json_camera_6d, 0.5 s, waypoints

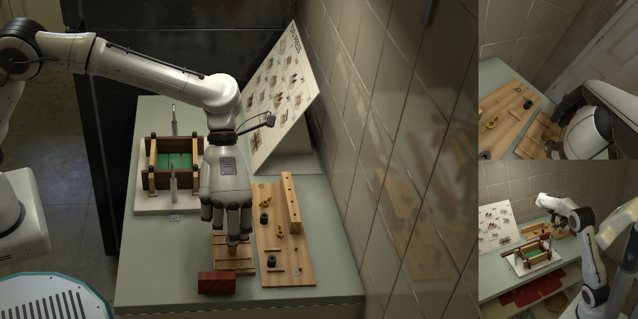R -11 153 1198, -5 80 60, 16 60 -79, 35, tips 22 37 176, 33 93 178, 9 94 177, -14 57 93, -31 56 84. Base. Camera 950, 3 -78 -62
{"arm": {"position": [-0.011, 0.153, 1.198], "rotation": [0.987, -0.053, 0.154, 0.155, 0.596, -0.788], "gripper": 0.035, "thumb": [0.022, 0.037, 0.176], "index": [0.033, 0.093, 0.178], "middle": [0.009, 0.094, 0.177], "ring": [-0.014, 0.057, 0.093], "little": [-0.031, 0.056, 0.084]}, "base": [0.000, 0.000, 0.000]}

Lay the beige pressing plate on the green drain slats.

{"arm": {"position": [-0.014, 0.166, 1.197], "rotation": [0.996, -0.021, 0.091, 0.086, 0.591, -0.802], "gripper": 0.034, "thumb": [0.022, 0.039, 0.176], "index": [0.034, 0.094, 0.178], "middle": [0.009, 0.094, 0.178], "ring": [-0.014, 0.057, 0.094], "little": [-0.030, 0.056, 0.084]}, "base": [0.000, 0.000, 0.000]}
